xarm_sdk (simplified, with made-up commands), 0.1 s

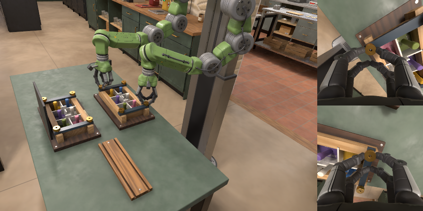R 549 -185 88, 1 0 -100, 26 -96 0, 18, tips 18 -17 146, 18 18 146, -18 5 143, -18 -6 142. L 424 53 88, 1 0 -100, 85 -53 1, 19, tips 19 18 147, 18 -17 147, -18 -6 143, -18 7 143. Base. Camera 964 850 697, -51 -66 -55, -82 57 9
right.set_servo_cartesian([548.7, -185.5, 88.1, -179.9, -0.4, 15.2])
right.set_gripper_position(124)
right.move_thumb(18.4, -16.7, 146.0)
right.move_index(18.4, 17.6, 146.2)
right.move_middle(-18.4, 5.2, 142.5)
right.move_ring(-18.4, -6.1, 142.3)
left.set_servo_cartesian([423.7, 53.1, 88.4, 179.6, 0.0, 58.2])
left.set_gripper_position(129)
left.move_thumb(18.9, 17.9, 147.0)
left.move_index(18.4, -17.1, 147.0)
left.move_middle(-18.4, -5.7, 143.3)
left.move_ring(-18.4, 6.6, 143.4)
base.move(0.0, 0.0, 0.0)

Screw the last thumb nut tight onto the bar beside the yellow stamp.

right.set_servo_cartesian([548.3, -185.3, 88.0, -179.9, -0.4, 15.2])
right.set_gripper_position(21)
right.move_thumb(18.3, -0.3, 139.0)
right.move_index(18.4, -5.5, 136.2)
right.move_middle(-18.4, -4.9, 137.5)
right.move_ring(-18.4, 4.5, 137.1)
left.set_servo_cartesian([416.5, 60.4, 88.3, 180.0, -0.4, 28.7])
left.set_gripper_position(26)
left.move_thumb(18.9, 7.1, 142.1)
left.move_index(17.4, -3.4, 141.9)
left.move_middle(-18.4, -2.2, 141.2)
left.move_ring(-18.4, 1.9, 141.2)
base.move(-0.1, 0.0, 0.0)
